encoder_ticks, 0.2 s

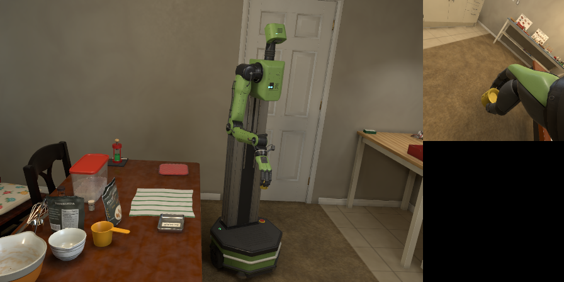R joints 0 10 96 -60 17, 490 -238 105, 0 0 -100, 97 -23 0, 33, tips 14 23 124, 21 71 125, 4 71 125, -13 66 122. Torso joints 854. Base. Camera 1814 -1184 773, -87 41 -28, 41 91 6
2048,2162,3135,1370,2238,33,14,23,124,21,71,125,4,71,125,-13,66,122,854,0,0,2048

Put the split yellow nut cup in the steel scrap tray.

2047,2164,3135,1371,2239,18,15,39,120,21,61,123,4,65,123,-13,66,122,854,65,-3,1976
